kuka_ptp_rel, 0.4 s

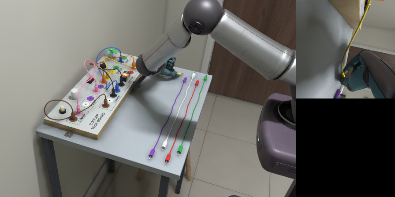R joints -4 66 -25 83 -52 56 67, 487 -296 831, -69 -46 -56, 55 -84 1, 1, tips 15 35 124, 16 58 125, 7 44 67, -10 41 59, -22 41 54. Torso joints 670. Base. Camera 288 787 1534, 22 -76 -61, -94 -32 7

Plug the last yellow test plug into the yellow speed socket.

PTP_REL {A1 -0.58, A2 -6.67, A3 -0.72, A4 2.18, A5 0.36, A6 1.30, A7 -3.92}
GRIP(0.0)
SET_middle({middle_x 0.1, middle_y 1.1, middle_z -0.8})
SET_little({little_x -0.4, little_y 0.0, little_z -1.1})
